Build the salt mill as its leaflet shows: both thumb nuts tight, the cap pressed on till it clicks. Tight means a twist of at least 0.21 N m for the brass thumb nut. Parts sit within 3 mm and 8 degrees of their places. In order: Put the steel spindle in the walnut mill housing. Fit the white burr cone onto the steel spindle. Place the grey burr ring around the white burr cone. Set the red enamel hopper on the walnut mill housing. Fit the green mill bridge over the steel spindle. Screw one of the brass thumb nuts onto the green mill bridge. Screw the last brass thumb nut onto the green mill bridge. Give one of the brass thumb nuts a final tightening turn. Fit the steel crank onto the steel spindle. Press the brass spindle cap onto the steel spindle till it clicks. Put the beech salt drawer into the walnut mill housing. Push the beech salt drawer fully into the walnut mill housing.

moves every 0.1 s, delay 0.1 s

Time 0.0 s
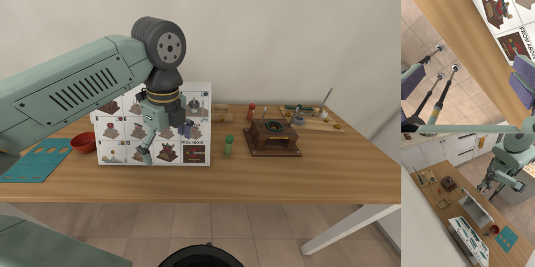C540 R479574323492600501559504581120e421542264

hold
R500497500
R500491500e500491500
R500483500e500482500
R500476500e500477500
R500473500e501476500
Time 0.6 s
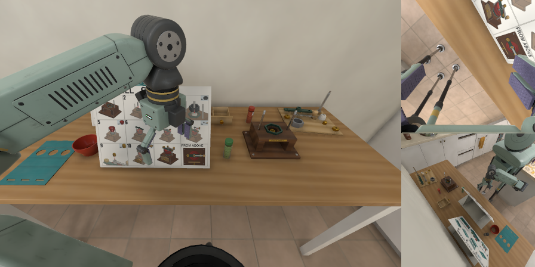C540 R479574323492600501559504581120e421542264

R500475500e501477500
R500480500e500479500
R500482500e499480500
R500486500e498482500
hold
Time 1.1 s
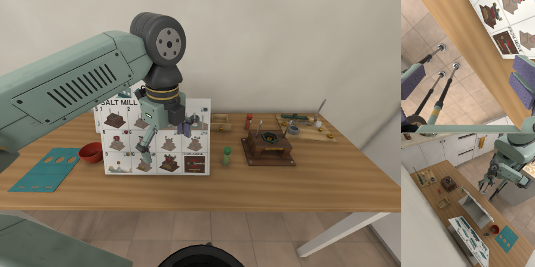C540 R479574323492600501559504581120e421542264

hold
hold
hold
hold
hold
R502499503500502500500
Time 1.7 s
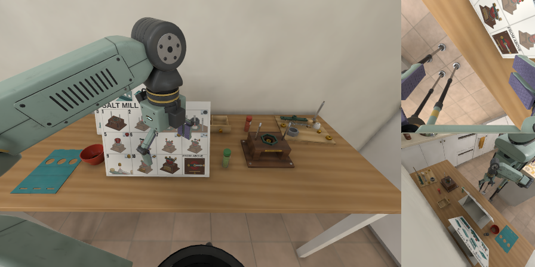C540 R479575323492600501559504581120e421542264

R506497509501506500500
R512495516503510500500
R518492524504516499500
R525490530505521499500
R532488535507524500500
